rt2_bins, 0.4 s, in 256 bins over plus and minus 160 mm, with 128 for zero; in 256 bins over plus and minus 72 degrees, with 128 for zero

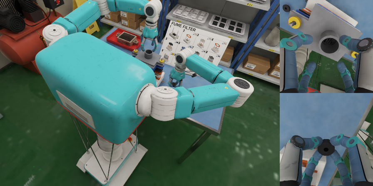R 394 -206 115, 0 1 -100, -92 39 0, 22, tips 0 -18 122, 18 0 122, 0 18 121, -18 0 122. L 413 13 273, 0 -1 -100, 99 -14 0, 63, tips 0 38 124, 39 0 123, 0 -39 123, -39 0 124. Base. Camera -269 -366 836, 53 31 -79, 58 -81 6

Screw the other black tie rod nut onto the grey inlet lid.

0 131 139 203 128 128 191 239 128 128 128 128 128 128 128 128 128 128 128 128 105 194 135 128 128 149 165 128 124 127 123 128 127 128 133 127 133 128 127 128 128 128
